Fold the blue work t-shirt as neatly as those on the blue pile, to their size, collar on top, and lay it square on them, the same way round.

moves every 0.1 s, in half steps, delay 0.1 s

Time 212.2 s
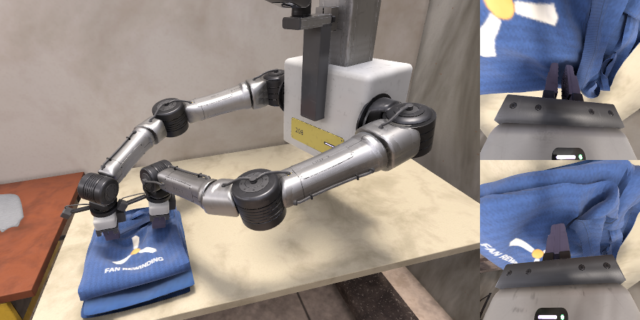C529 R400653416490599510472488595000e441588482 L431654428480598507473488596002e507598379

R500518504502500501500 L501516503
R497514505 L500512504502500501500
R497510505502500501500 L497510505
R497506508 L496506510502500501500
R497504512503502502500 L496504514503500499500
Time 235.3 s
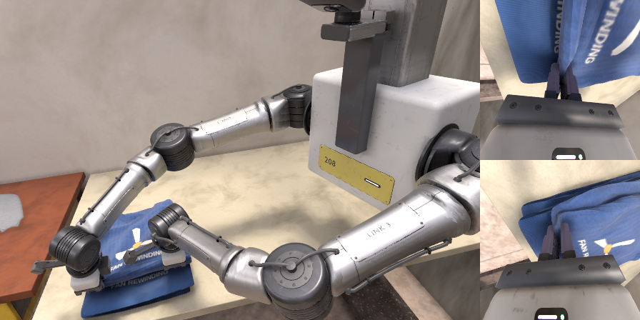C529 R402657378485595527475470592008e452590430 L449657393485595527475470592007e520605331

R503500483503500502500 L506502483503500502500
R502502485 L507504481
R503502483502500501500 L508502484502500501500
R502502485502500501500 L507502485503500499500
R501502487503500502500 L506504487
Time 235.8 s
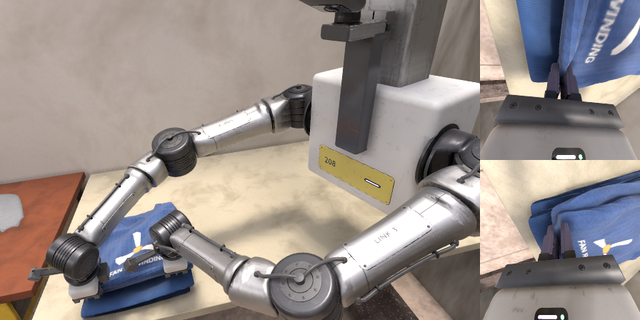C529 R402658375485594529475468591008e454590426 L450657390484594529475467591007e521605327

R500504488 L506504487
R502504489502500501500 L505502489502500501500
R501502491 L504502490
hold
R499502497
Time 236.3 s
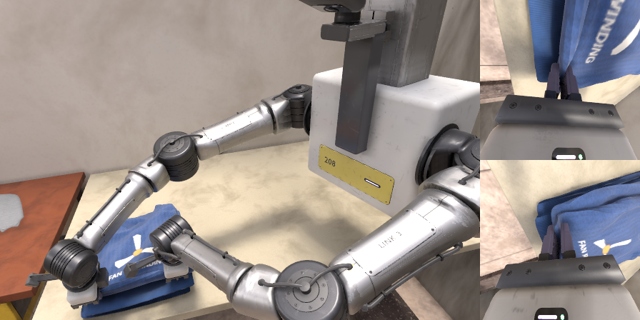C529 R403658372484594531475466591008e456591422 L451658387483594531475466591007e523606323

hold
hold
L501502498
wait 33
R499502497503500502500 L503502499503502499500
R500504496506500501500 L502506497506502501500
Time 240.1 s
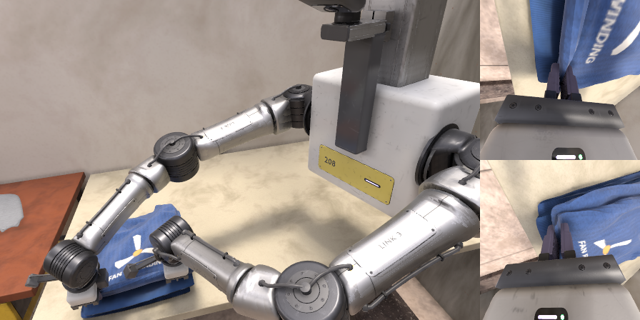C529 R403658372484594531476465591008e456592421 L451658387484594531476465591007e523606323

R501506494508500503500 L504508493508500503500
R501508494508500503500 L504508493506500501500
R500508496505500503500 L503508495506500501500
R503508495503500502510 L502508497504500500510
R503506495 L504508493
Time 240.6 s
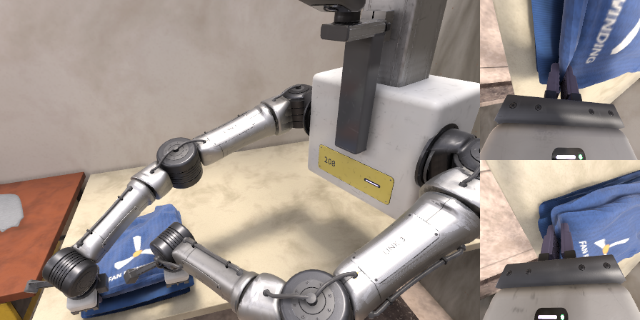C529 R403659371482591536476460589008e459593416 L451659386482591537476460588008e525608321

R503506492502500501518 L505508492500500500518
R504506490 L506506490
R505504489500500500520 L505502492500502500515
R503498492 L503500492
R500496493500500500508 L501496494500500500506
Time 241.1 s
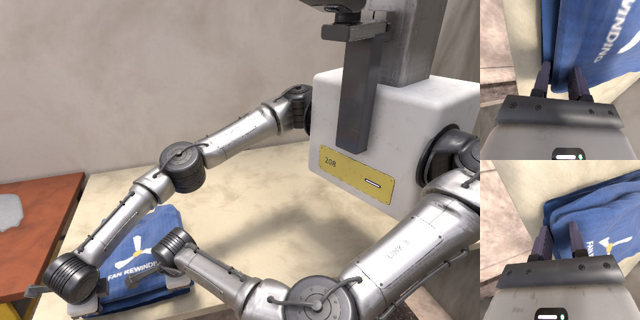C529 R404660369482591537477459588033e461594413 L452660384482591537477459588033e526609320

R503496492 L501496494
R504496490500500500503 L501496491500500500503
R503494492 L501494491
R501492494 L503490492
R503490492498500499500 L503488492498500499500
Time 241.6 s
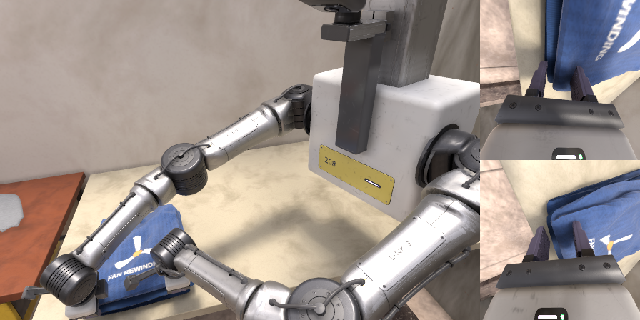C529 R404658367482591538477459588042e462594410 L452659382482591537477459588042e527608317

R504486490497498498500 L503486492497500498500
R503486492496498500500 L503486492
R501488494496500500500 L501488494497500501500
R500488496 L501488494
R501484494498500499500 L501484494497500498500
